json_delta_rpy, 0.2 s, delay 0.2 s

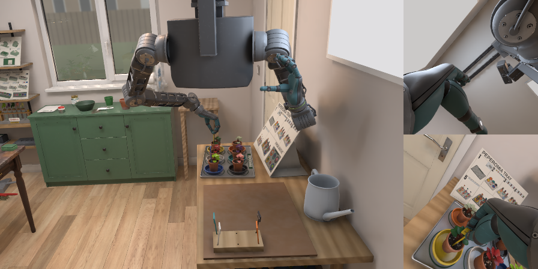R -395 -56 1039, 7 11 -99, -5 99 11, 0, tips 15 43 124, 22 55 126, 5 57 126, -13 49 122. L 234 226 1481, 35 -84 42, -1 -45 -89, 96, tips 15 12 123, 21 -106 124, 4 -106 125, -13 -107 122. Base. Camera 1347 162 1688, -92 -15 -36, -14 99 -4

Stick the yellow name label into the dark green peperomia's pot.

{"right": {"position": {"x": 0.6, "y": -0.3, "z": 4.6}}}
